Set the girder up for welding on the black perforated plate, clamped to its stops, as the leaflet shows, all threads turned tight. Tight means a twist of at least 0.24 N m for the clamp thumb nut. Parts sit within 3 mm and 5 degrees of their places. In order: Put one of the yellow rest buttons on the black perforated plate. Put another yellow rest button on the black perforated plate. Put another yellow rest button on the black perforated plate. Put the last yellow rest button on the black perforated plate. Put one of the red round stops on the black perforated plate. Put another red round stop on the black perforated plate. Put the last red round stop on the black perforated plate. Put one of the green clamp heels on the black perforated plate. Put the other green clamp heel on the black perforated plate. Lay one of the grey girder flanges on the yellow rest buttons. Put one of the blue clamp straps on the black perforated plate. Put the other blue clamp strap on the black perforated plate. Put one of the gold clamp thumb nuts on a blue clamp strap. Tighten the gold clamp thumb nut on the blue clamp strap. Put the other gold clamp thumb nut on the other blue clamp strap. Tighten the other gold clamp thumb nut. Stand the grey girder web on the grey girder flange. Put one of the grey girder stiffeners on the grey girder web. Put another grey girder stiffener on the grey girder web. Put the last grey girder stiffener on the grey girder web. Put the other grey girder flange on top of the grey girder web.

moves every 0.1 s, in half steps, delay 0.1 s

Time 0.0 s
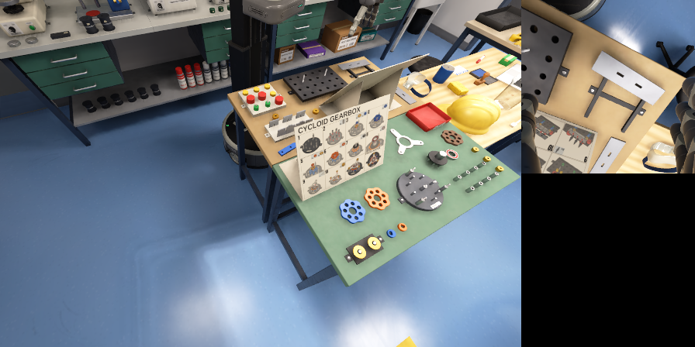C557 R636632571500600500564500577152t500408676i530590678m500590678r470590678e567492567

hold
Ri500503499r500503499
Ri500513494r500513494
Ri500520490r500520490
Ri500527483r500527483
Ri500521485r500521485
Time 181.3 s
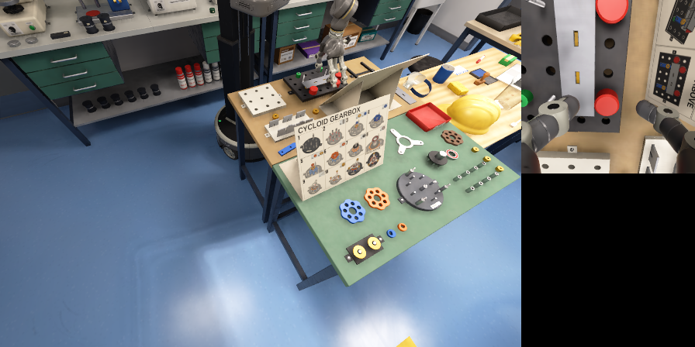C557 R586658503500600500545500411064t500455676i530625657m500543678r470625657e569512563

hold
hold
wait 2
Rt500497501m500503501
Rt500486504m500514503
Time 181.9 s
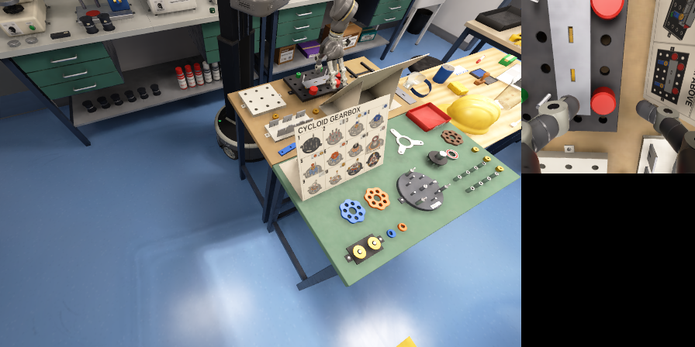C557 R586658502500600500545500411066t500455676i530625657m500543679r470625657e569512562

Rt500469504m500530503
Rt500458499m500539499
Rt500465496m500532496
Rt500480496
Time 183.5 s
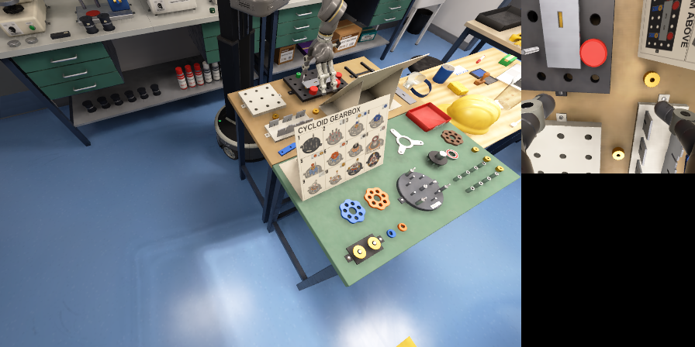C557 R569654484500600501545501411108t500429677i530625657m500561678r470625657e561512549

R488500409t500508499m500488500e504540450
R494500409500500500500t500509500m500488497
R498500409t500509500m500488492
R500500408500502500500t500510500m500488486
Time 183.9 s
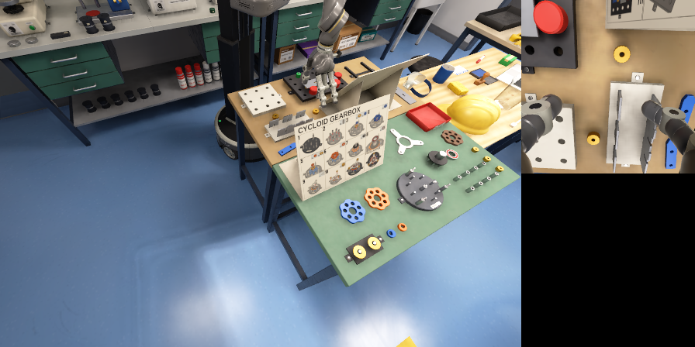C557 R567654467499600502545502411086t500437676i530625657m500547676r470625657e562518541

R502502408t500510500m500488485
R503504410500500500500t500510500m500489490
R505508409500500500500t500511495m500490496
R505514409t500512489m500494499
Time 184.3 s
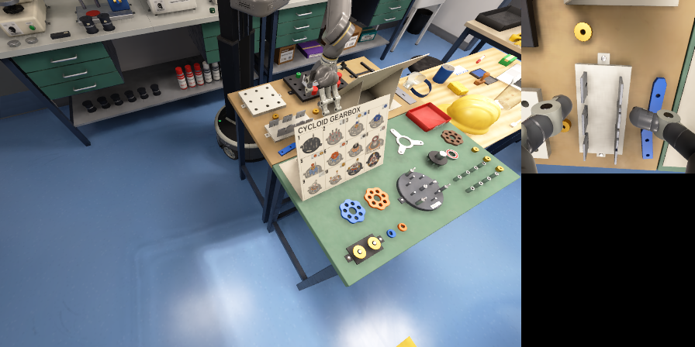C557 R568655444499600503544503410056t500450675i530625657m500530660r470625657e560534525

R503524412t500512485m500495500
R502536418t500513486m500496500
R503550424t500510492
R504562440500500498500t500507497m500498500
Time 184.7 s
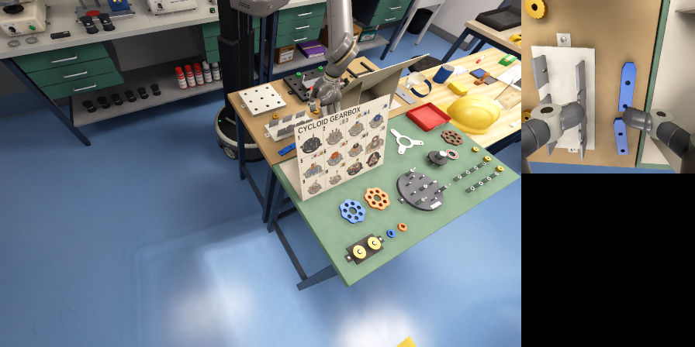C557 R568663426498600503544504410034t500467658i530625657m500524660r470625657e555553512

R502568461t500505500
R502560477t500505500
R502544489m500499499
R501526496t500504499i500497503m500495498r500497503
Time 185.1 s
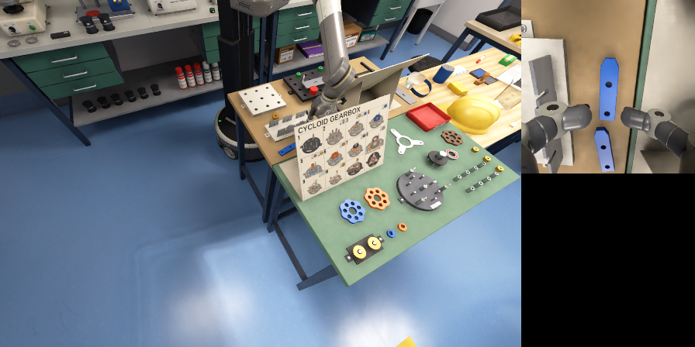C557 R569675420499600504544504410027t500472658i530625657m500523660r470625657e550568506

R500512498t500500499i500499500m500498500r500500499
R500502500t500502499i500497502m500496499r500498502
Rt500501501i500502498m500503501r500502498
Rm500503501
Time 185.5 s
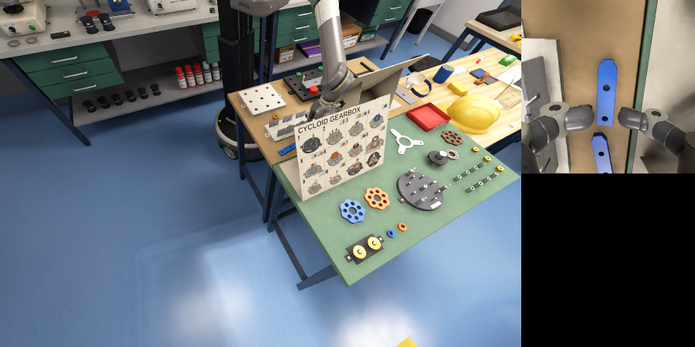C557 R568677420499600503544503410022t500474657i530619662m500520659r470622660e550569506

Ri500505496
R500502500i500505496
R502512502500502502500i500502498
R505526503
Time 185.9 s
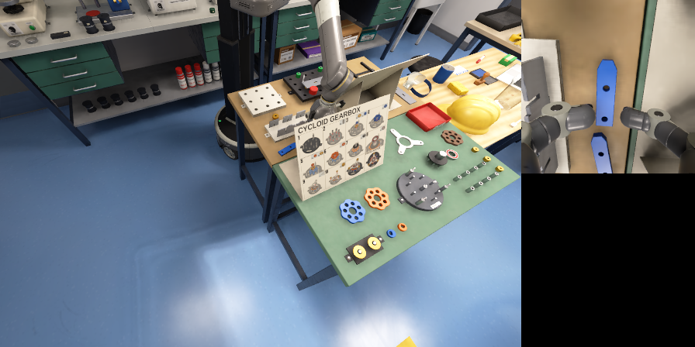C557 R569678420499600503544504410025t500475658i530624658m500523660r470623659e550570506

R503536504i500501499
R500538502i500503497
R500532502
R500526502
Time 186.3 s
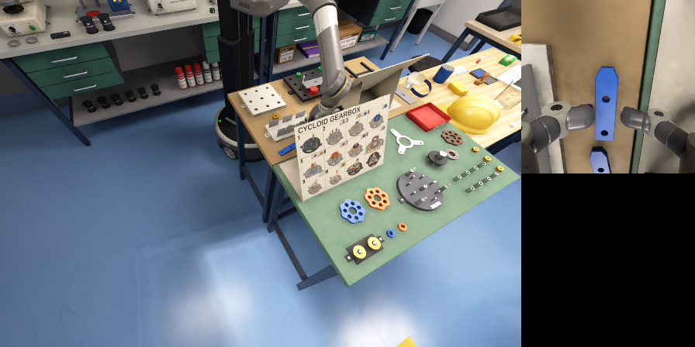C557 R569686420498600504543504410025t500475658i530623659m500523660r470623659e549576506

R502514500
R500510500
hold
hold
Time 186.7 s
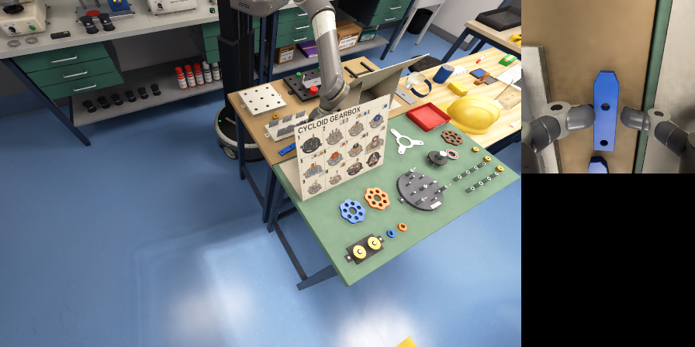C557 R569688420498600504543504410025t500475658i530622659m500523660r470623659e549578505

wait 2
Rt500504500i500502498m500496500r500502498
Rt500505500m500495500
Rt500500499m500495500
Rt500498500m500495500
